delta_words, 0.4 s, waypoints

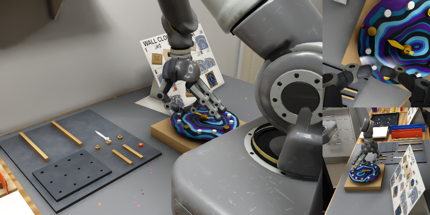R 61 429 840, 4 100 -2, 92 -4 -39, 14, tips 0 -20 157, 30 124 158, 0 17 161, -30 124 157. Base. Camera 529, 0 44 90, 100 1 0

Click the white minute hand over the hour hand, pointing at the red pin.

R left 164 down 23 near 16 tipaway 1 ccw 3 tipleft 2t500500500i500502499m500499500r500500500 B500500500
